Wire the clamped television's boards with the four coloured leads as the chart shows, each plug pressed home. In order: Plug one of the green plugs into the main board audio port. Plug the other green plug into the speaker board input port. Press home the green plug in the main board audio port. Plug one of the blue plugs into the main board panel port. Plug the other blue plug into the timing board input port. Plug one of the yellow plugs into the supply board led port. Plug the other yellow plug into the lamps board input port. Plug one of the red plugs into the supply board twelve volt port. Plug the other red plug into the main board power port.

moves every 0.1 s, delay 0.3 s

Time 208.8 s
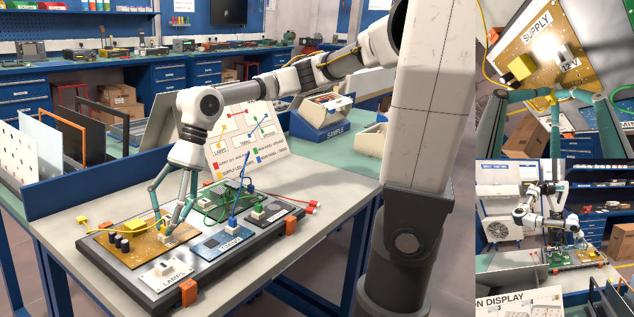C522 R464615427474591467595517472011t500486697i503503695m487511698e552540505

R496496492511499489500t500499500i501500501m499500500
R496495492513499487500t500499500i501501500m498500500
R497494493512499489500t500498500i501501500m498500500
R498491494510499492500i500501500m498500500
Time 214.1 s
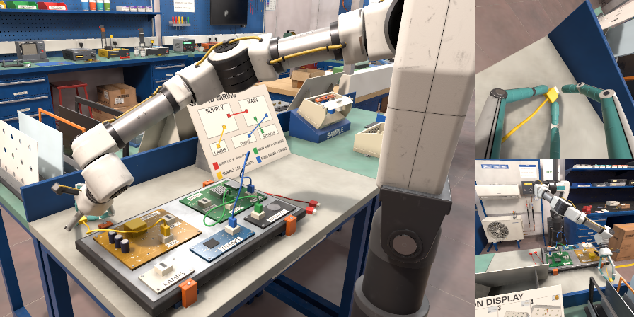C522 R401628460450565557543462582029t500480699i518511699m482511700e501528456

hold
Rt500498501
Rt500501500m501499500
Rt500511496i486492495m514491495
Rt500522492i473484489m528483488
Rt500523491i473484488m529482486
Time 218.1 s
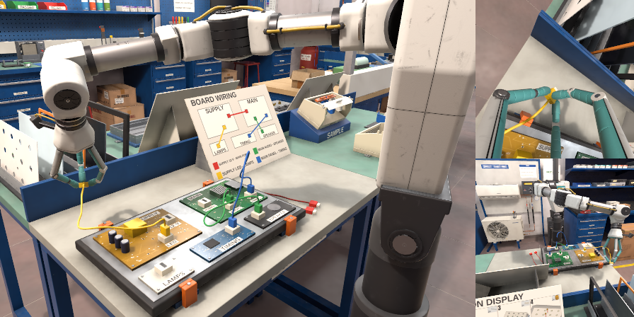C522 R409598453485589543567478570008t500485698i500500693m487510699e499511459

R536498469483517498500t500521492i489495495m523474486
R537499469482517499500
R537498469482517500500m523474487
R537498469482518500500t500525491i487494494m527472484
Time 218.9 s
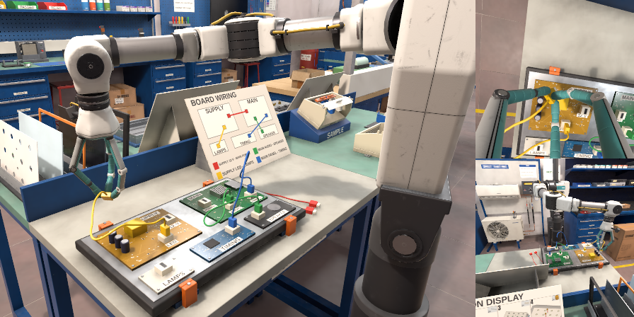C522 R432596433499600508590497544009t500485698i499500693m486509699e508516475

R539500469483517504500i484492492
R539500469483517505500
R539501469483517506500t500526490i488494495m527470483
R538503469484517507500t500529488i485493492m531468480
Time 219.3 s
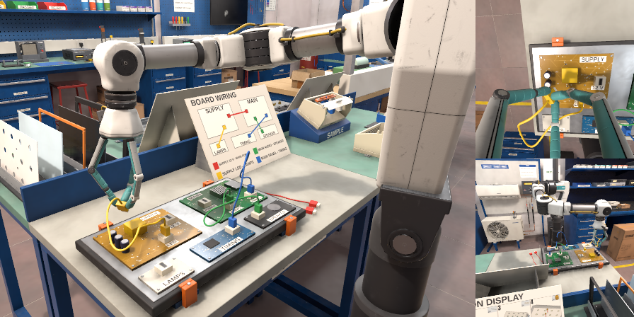C522 R444596423496599490597507525009t500485698i499500693m486509699e517522486

R537507470484518508500t500527490i488495495m529470482
R535512473485517509500t500525490i491496496m526471484
R532516475485517509500t500521493i496499499m521474488
R527520479487514508500m522473487
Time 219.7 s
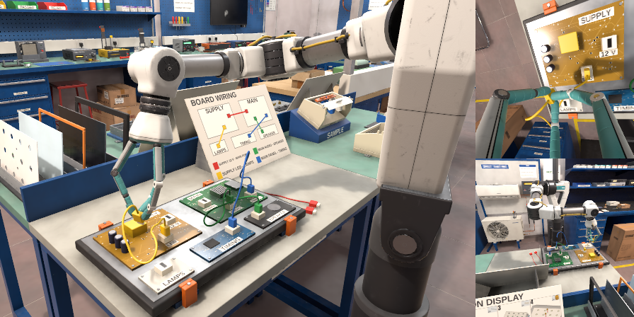C522 R456597412485595473599516504009t500485698i499499693m486509699e529529495

R522522482490512507500t500521492m522473486
R515522487493508505500m523473486
R509521491496505504500
R504517496
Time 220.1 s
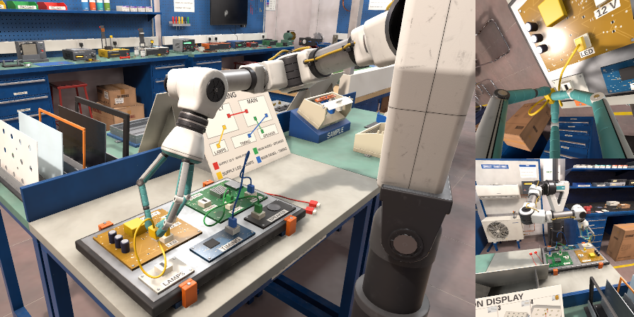C522 R466601403470588462595525481010t500485698i499500693m485509699e542538500

R502512497499501501500
R501506498t499522492i497499499
Rt500521493i491494496m527484488
hold
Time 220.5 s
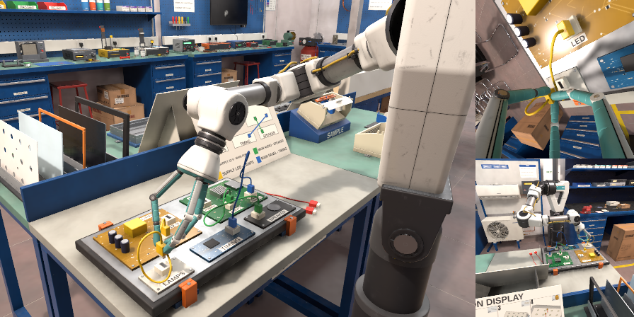C522 R469608400463583460592528473010t500485698i499500693m485509699e549544501

hold
hold
hold
R500500499501500498500
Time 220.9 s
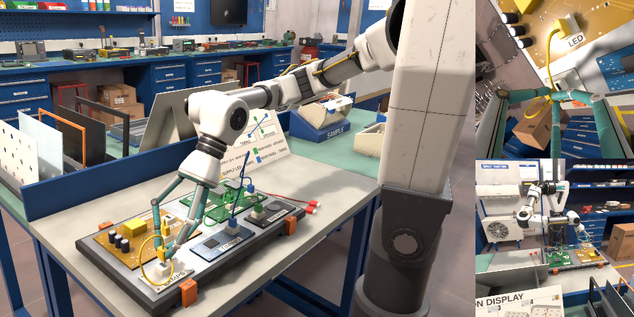C522 R469610400462583459592528472009t500485698i499500693m487511699e549545501

R499501499501501495500
R498502500502501493500
R498503500502501493500
hold
R500502499501501497500
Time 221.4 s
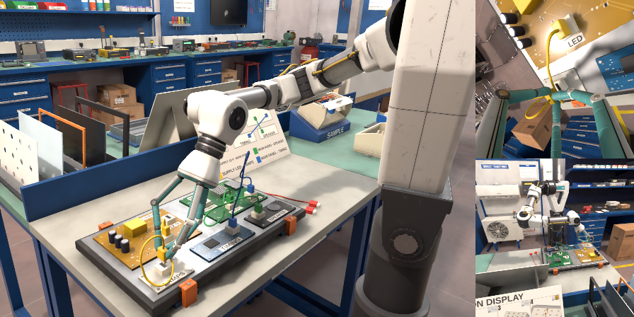C522 R469610400464584460592526472009t500486698i499501694m487512699e549545500

R500503499
R500504499
R500505499500500500500
R501505499
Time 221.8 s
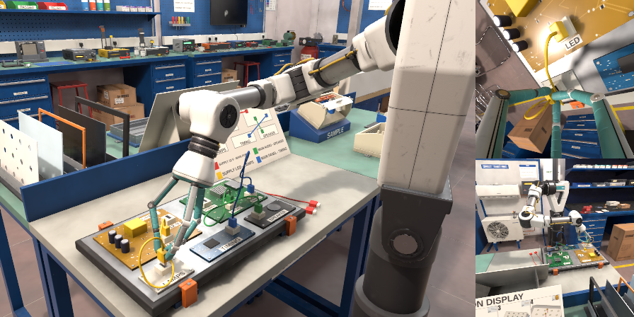C522 R469611401469587462594521471009t500486698i499501694m487512699e546545499

Rt500522492i488492494m527480487
Rt500525490i485490492m531478484
Rt500528489i482488490m534476482
R500502498t500529488i480488489m536475481
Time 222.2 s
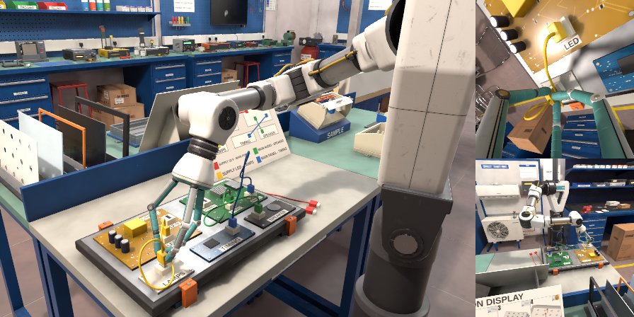C522 R469612401469587462594520471009t500486698i499501693m487512699e546545499

hold
hold
R500504498
R500505498501500499500
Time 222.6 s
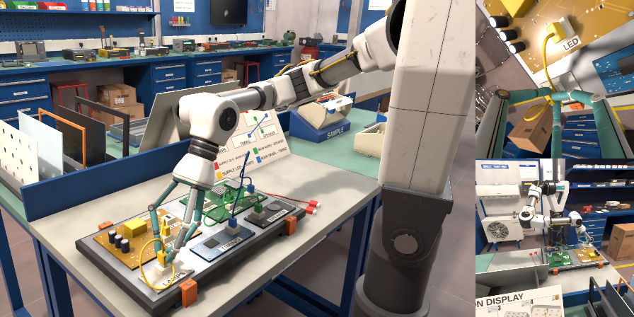C522 R469613401469587461593521471008t500486698i499500693m488512699e546545499

R500507498502500499500
R500508498502500498500
R500509498502500498500
R499506497502500498500t500519493i494494498m517482489e496498499
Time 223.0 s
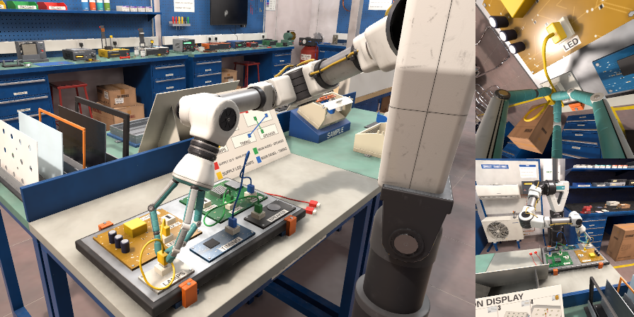C522 R469613401469587461593521471008t500486698i498501693m489512699e546545498

R501502498t500514496i502500505m506487497
Rt500507500i510505510m497492502
Rt500505500i512505509m495493502
Rt500510498i507502506m501490499
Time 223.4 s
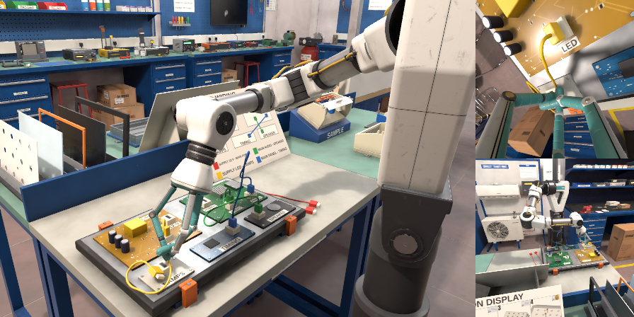C522 R469616401471588463594519471016t500503692i478489682m516500688e544546497

Rt500514495i502499503m505487496
Rt500517493i499497500m509485493
R500501498t500513494i502499501m507490494
R501500498t500498499i517508508m492499501
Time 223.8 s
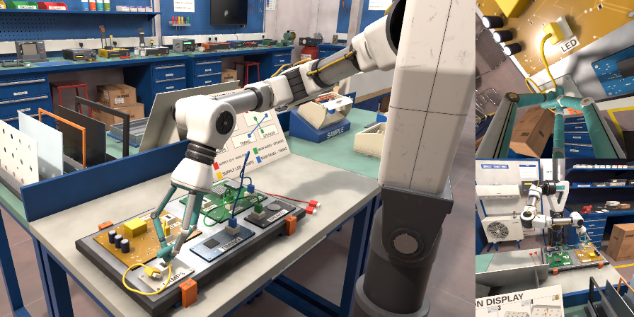C522 R469615401471589464594519472015t500503696i479490686m516501692e543545497

R501499498t500481503i534517512m474509506
R501498498t500476505i539520514m468512508
R500497498t500477504i533517511
R500496498502500499500t500486502m487500502
R500493498504500497500t500498500
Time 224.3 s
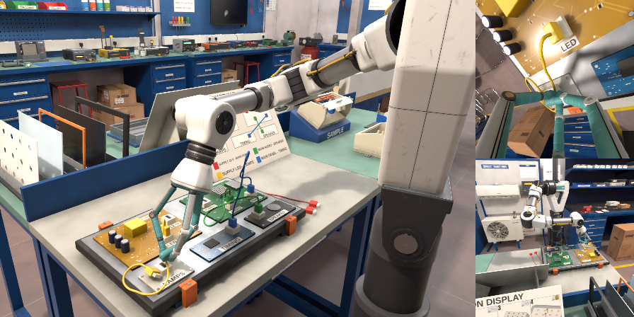C522 R469615401471589464594519472004t500491697i493497691m500509696e543545497

R499490497506499495500t500504499
R499487497509499493500
R498484496511499491500
R498482496513500490500
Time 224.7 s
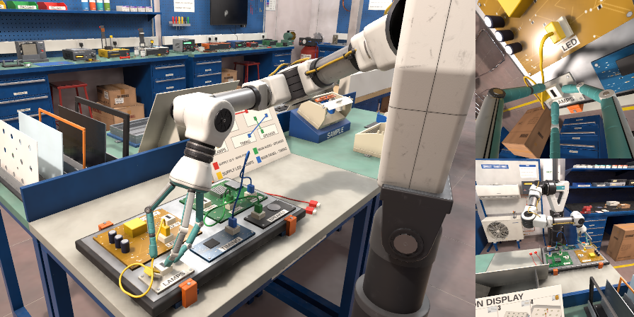C522 R469614401473590466594518472032t500476700i518511699m482511700e542544497

R498481496514500489500
R499481496514500489500
R499481496514499489500
R499482496513500490500
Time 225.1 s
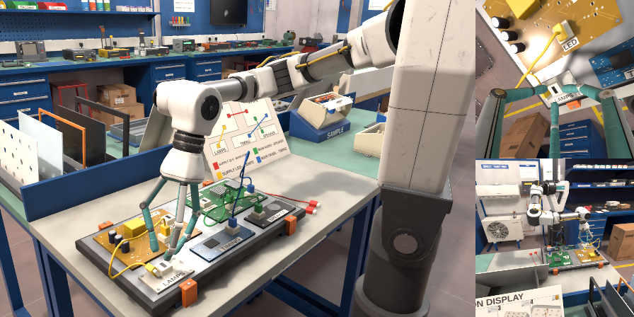C522 R469610401482596477596512475030t500479699i518511699m481511700e532540492

R498484496512500491500
R499487496510500492500
R499490497507500494500
R500493498505500496500
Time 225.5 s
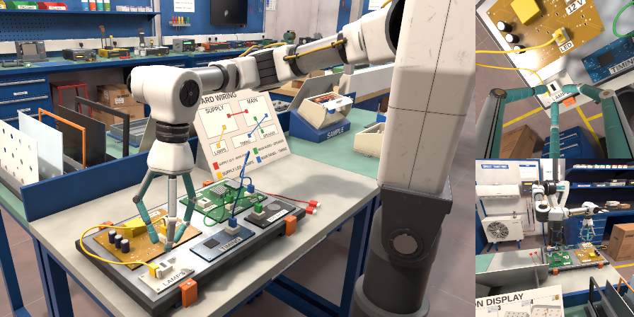C522 R469604401493599492597505476030t500479699i518511699m481511700e520533484

hold
hold
hold
hold
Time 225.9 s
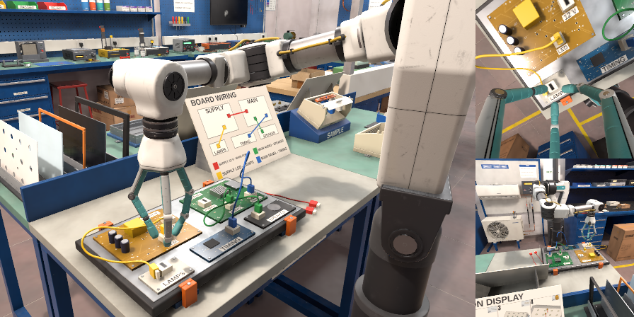C522 R469601401500600500597500476030t500479699i518511699m481511700e514530478

hold
hold
hold
hold
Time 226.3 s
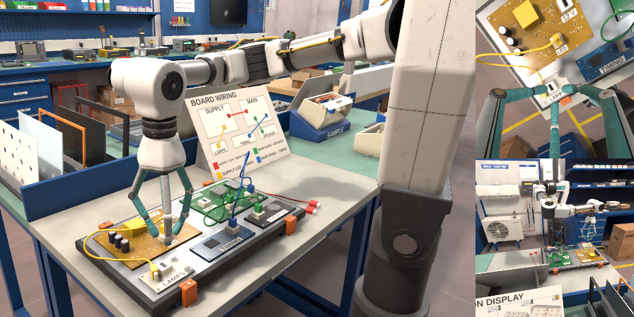C522 R469601401500600500597500476030t500479699i518511699m481511700e513529478

hold
hold
R500500497501498499500t500502500i498499500m502499500
R499501496502496498500i497498499m503498499
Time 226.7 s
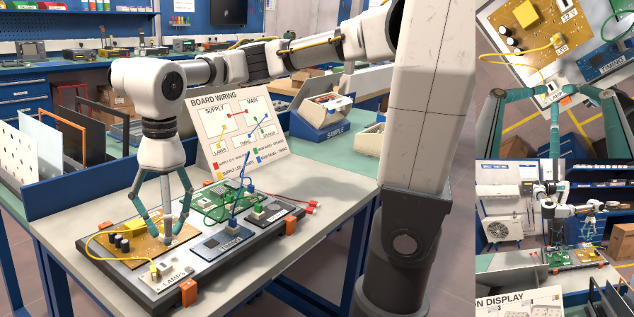C522 R469601401500600500597500476030t500479699i518511699m481511700e513529478

R498503494504493497500t500511497i485491495m515491495
R497504492506490495500t500501500i499499500m501499500
R496505490508486494500t500510497i489493496m512493496
R495506488510483493500t500497502i506504503m494503503
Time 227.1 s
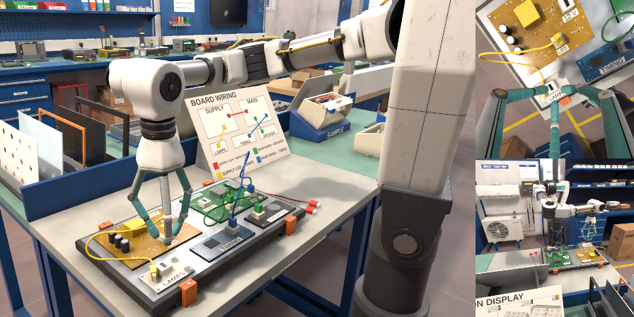C522 R469601401501600502598499479024t500481699i516509699m484509699e513529477

R495507488512482493500m495503502
R495508487512482493500t500494502
R495508487513482494500
R496508487513482494500
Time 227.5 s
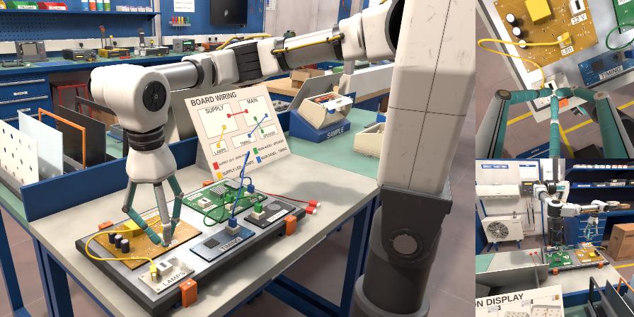C522 R468603399507599511600493494012t500486698i510506698m490506698e507528469

R496508487513481495500e481487458
R497508487514481495500e482482457
R496508487514481497500e484483457
R497508487514482497500e488489458
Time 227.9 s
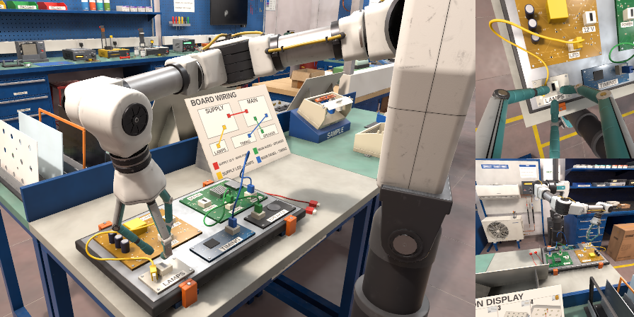C522 R467606396511596527598486513021t500483699i515509700m485508699e501525456

R497508489512483498500
R498507490511485499500
R499505492508488499500
R499503494506492500500
